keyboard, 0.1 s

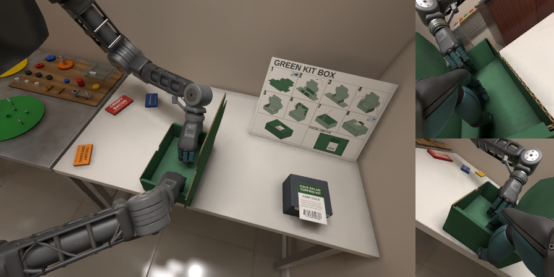R -75 619 252, 2 100 5, 26 -6 96, 23, tips 16 33 123, 21 71 125, 4 72 125, -12 70 121. L -36 637 413, 1 100 0, 22 0 98, 25, tips 14 -27 125, 21 -68 125, 4 -67 125, -12 -67 122. Base. Camera 1455, 5 79 61, 100 -7 0

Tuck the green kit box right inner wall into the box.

R> s1 x17 thumb 0 2 0 index 0 -2 0 middle 0 -1 0
